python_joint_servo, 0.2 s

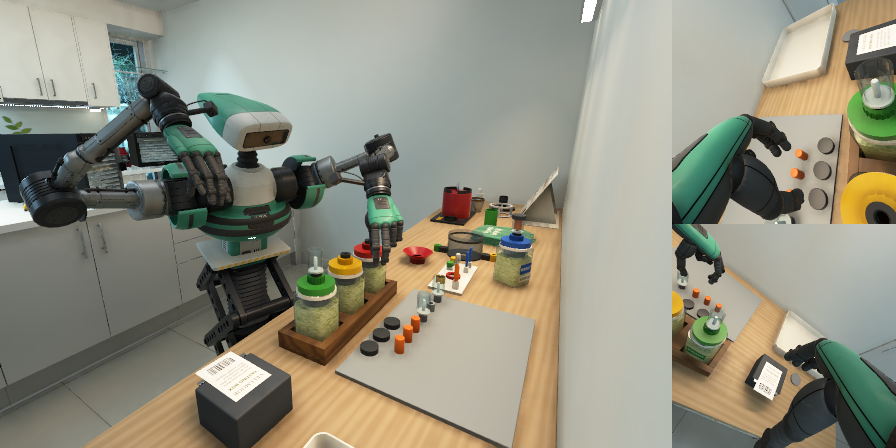R joints 116 70 -57 118 -84 98 -146, 423 -241 366, 0 -1 -100, 96 27 0, 96, tips 15 -12 123, 21 106 124, 4 106 125, -13 107 122, -28 104 102. L joints 132 42 -113 100 96 -51 27, 576 85 204, 1 0 -100, -85 52 0, 49, tips 15 -15 124, 24 -78 125, 6 -79 125, -10 -40 66, -21 -40 60. Torso joints 190. Base. Camera 1115 -442 491, -77 58 -27, 61 80 -1
right.servo_j([2.022, 1.222, -0.992, 2.057, -1.468, 1.718, -2.547])
right.gripper.move(0.096)
right.move_thumb(0.015, -0.012, 0.123)
right.move_index(0.021, 0.106, 0.124)
right.move_middle(0.004, 0.106, 0.125)
right.move_ring(-0.013, 0.107, 0.122)
right.move_little(-0.028, 0.104, 0.102)
left.servo_j([2.310, 0.731, -1.975, 1.747, 1.672, -0.890, 0.479])
left.gripper.move(0.049)
left.move_thumb(0.015, -0.015, 0.124)
left.move_index(0.024, -0.078, 0.125)
left.move_middle(0.006, -0.079, 0.125)
left.move_ring(-0.010, -0.040, 0.066)
left.move_little(-0.021, -0.040, 0.060)
torso.move(0.190)
base.move(0.000, 0.000, 0.000)

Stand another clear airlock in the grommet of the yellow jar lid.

right.servo_j([2.021, 1.223, -0.993, 2.058, -1.468, 1.717, -2.547])
left.servo_j([2.278, 0.790, -2.030, 1.737, 1.603, -0.852, 0.512])
left.move_index(0.024, -0.079, 0.126)
left.move_ring(-0.010, -0.040, 0.065)
